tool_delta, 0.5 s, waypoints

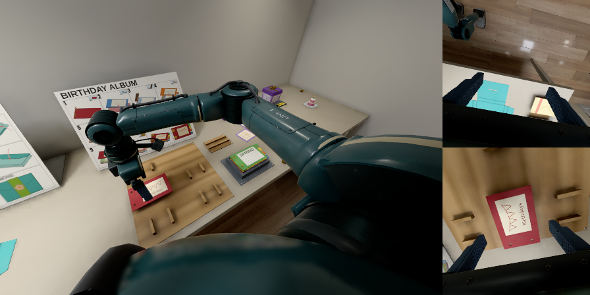R -244 399 258, 1 100 0, 54 0 -84, 110. L -553 235 -277, 0 100 0, -84 0 -54, 110. Base. Head -33 44. Camera 471, 0 70 72, 100 0 0

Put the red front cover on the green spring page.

R498500529500500499493 L500500500
